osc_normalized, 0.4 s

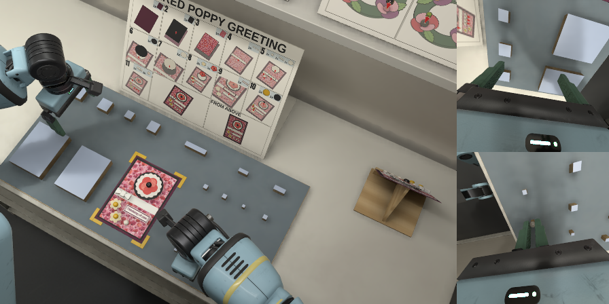R 388 -195 36, 0 0 -100, 100 1 0, 10. L 543 220 100, 0 0 -100, -100 0 0, 110. Base. Camera 211 -362 1107, 37 20 -91, 48 -88 0

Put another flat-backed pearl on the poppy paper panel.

[-0.001, 0.266, 0.097, 0.000, 0.000, 0.000, 0.85, 0.000, 0.000, 0.000, 0.000, 0.000, 0.000, -1.00, 0.000, 0.000, 0.000]
